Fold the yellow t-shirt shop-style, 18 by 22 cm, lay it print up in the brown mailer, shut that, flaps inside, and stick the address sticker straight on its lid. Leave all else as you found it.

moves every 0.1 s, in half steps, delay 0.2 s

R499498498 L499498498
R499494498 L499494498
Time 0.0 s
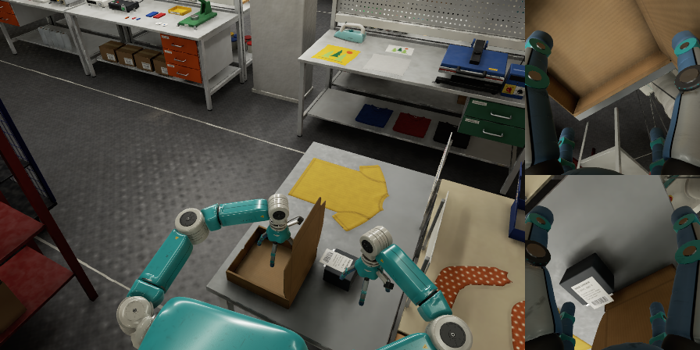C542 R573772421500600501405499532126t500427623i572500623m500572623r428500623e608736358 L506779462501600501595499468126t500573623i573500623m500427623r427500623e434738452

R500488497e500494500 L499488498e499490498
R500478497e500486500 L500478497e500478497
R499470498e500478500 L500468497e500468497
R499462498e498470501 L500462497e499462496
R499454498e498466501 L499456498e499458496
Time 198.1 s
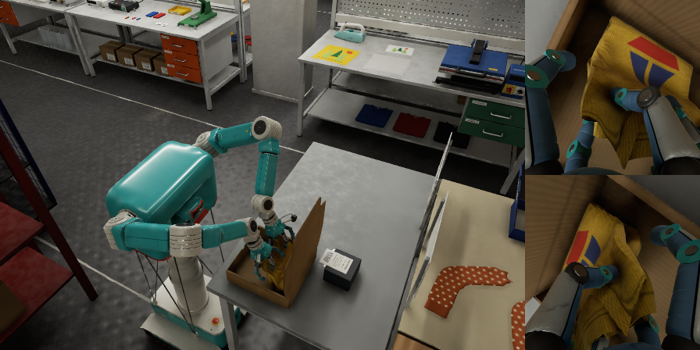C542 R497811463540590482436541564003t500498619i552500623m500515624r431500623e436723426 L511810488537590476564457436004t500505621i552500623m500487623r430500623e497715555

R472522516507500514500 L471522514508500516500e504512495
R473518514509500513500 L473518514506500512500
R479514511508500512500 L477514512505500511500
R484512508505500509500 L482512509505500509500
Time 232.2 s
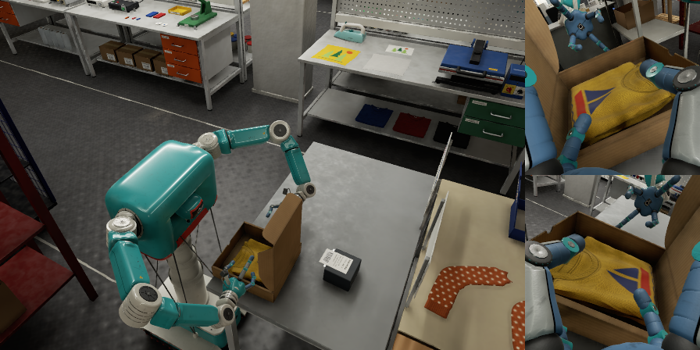C542 R473803456526514595585544470070t500458623i596500608m500542623r407500611e407747389 L505803512435514426429456554070t500542623i596500608m500458623r404500608e509747597

R512512494495498503500 L512512492504502495500e504498473
R512514494495496503500 L511512495504504495500e504496469
R510514493494494501500 L511512495504504495500e504498469
R510514493494496501500 L511514495505504497500e503504474
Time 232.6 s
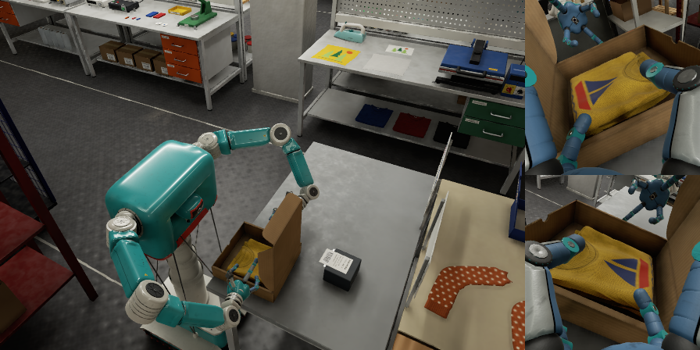C542 R476806454524519595584544470070t500458623i596500608m500542623r407500611e410747391 L508806511434519428428456554070t500542623i596500608m500458623r404500608e510747592

R511510495494498501500 L511510495504504495500e502506481
R504504498496498502500 L505506497
L500502500502500499500
R498498501 L498498501
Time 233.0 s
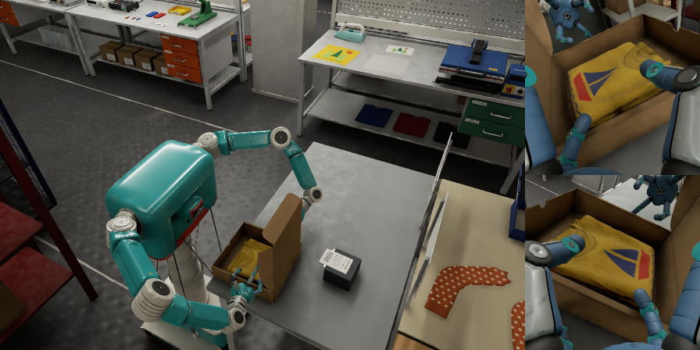C542 R478809453521522595585544471070t500458623i596500608m500542623r407500611e413748393 L511809509432523430429456555070t500542623i596500608m500458623r404500608e511748588

hold
hold
hold
R496494511 L485494492
R492492520 L470492481
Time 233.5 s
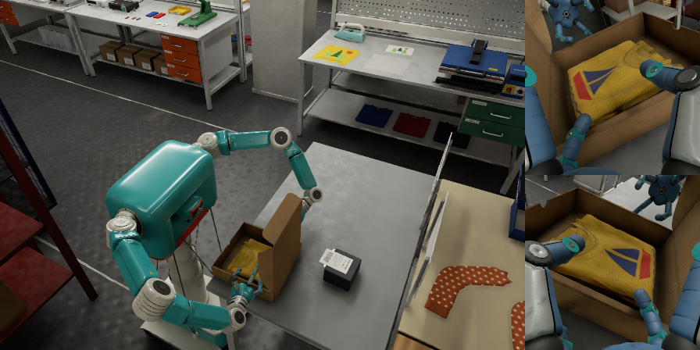C542 R478809453521523595585544471070t500458623i596500608m500542623r407500611e413748393 L511809509432523430429456554070t500542623i596500608m500458623r404500608e511748588

R494490523 L468492476
R498494523 L473494478
R502496521 L482496482
R505496513 L489496488
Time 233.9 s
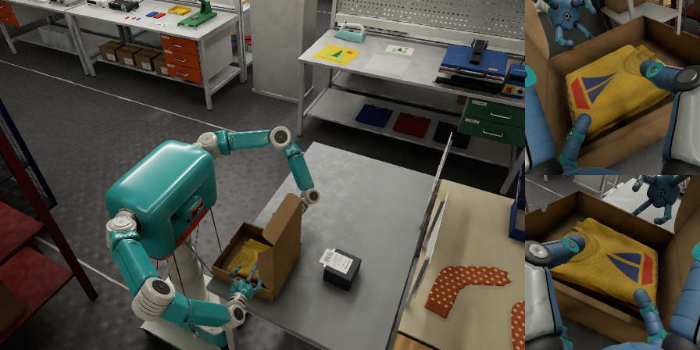C542 R477808457521523595585544471070t500458623i596500608m500542623r407500611e414747393 L505808505433523430429456554070t500542623i596500608m500458623r404500608e511747587

R503496510 L493496490
R501498506 L495496494
R500498504r495500496
hold
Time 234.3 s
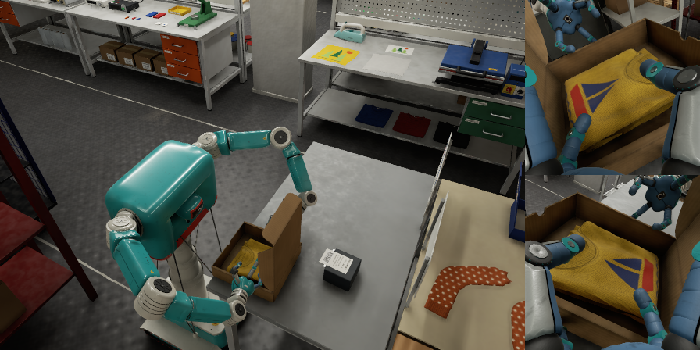C542 R478808460521523595585544471070t500458623i596500608m500542623r406500611e415747394 L503808503432523430429456554070t500542623i596500608m500458623r403500608e511747585

Rr495500495
Rr500500499
Rr501500501
R502496499r502500502 L502498499
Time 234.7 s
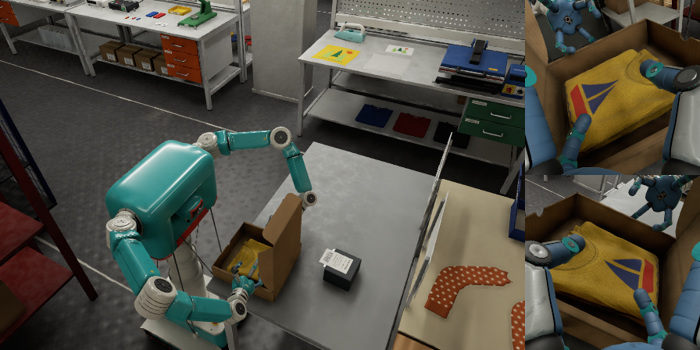C542 R478808460521523595585544471070t500458623i596500608m500542623r402500607e415747394 L503808502432523430429456554070t500542623i596500608m500458623r403500607e511747585

R505496497 L507498496
R511498495 L512498494
R517498494 L518498491
R521498492 L521496489r501500501
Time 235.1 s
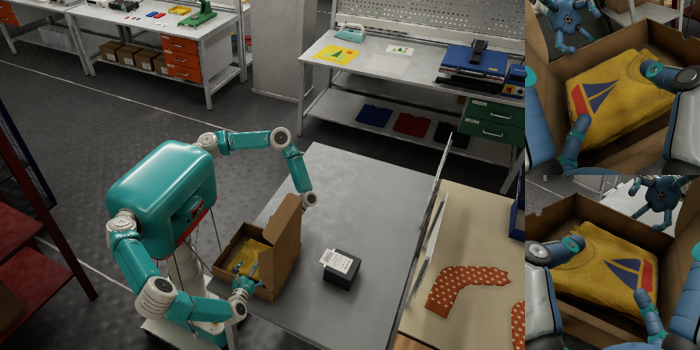C542 R479808460521523595585544471070t500458623i596500608m500542623r403500608e415748394 L505808502432523430429456554070t500542623i596500608m500458623r403500607e511747584

R522496491 L524496490
R522496491 L526498489
R523496488 L526498489r502500503
R523498488 L525498487
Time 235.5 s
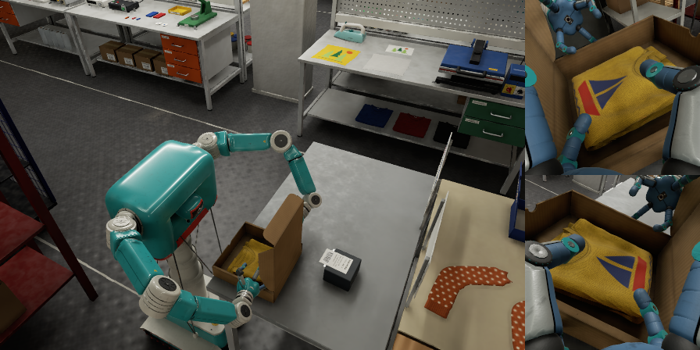C542 R484808458521523595585544471070t500458623i596500608m500542623r403500608e418749396 L510808500432523430429456554070t500542623i596500608m500458623r403500608e511750581

R522498491 L526498489
R521498492 L526498489
R521496492 L523496488r503500502
R518496491 L518496491
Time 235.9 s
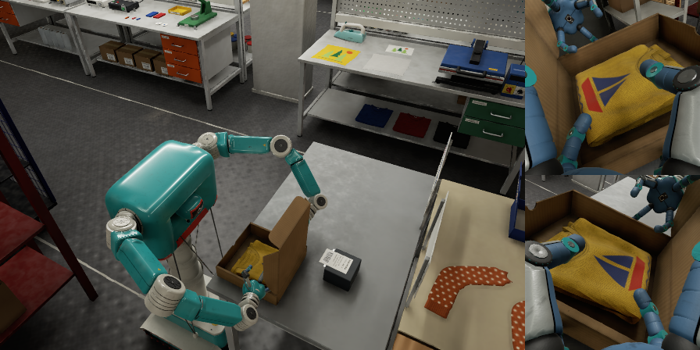C542 R489808455521523595585544471070t500458623i596500608m500542623r403500608e421751399 L516808497432523430429456554070t500542623i596500608m500458623r405500610e511753576

R512498494 L512496494r503500502
R506498499 Lr500500501
L499496498r497500498
Rr502500502
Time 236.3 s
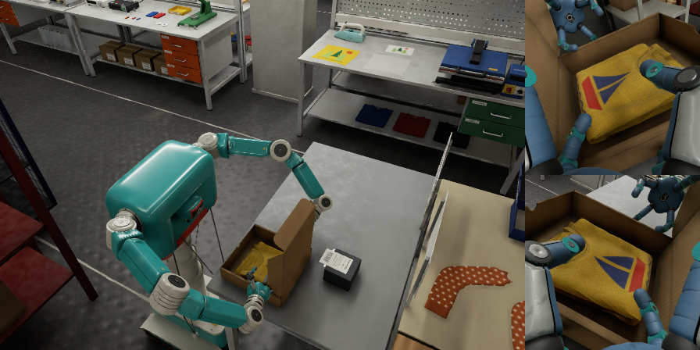C542 R493808454521523595585544471070t500458623i596500608m500542623r402500607e423752400 L520808495432523430429456554070t500542623i596500608m500458623r408500612e511755573

Lr498500498
Rr503500503 Lr498500498
L499498503
R494496496r502500501 L500498509r499500499
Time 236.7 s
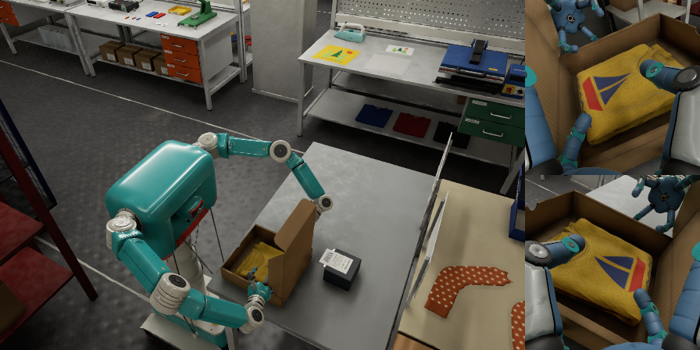C542 R493808454521523595585544471070t500458623i596500608m500542623r403500608e423752400 L519808495432523430429456554070t500542623i596500608m500458623r405500609e511755573

R485496492 L502496517
R475494486 L501492529
R467490479500502500500r497500497 L501490538
R458486465500506500500r497500497 L500488545
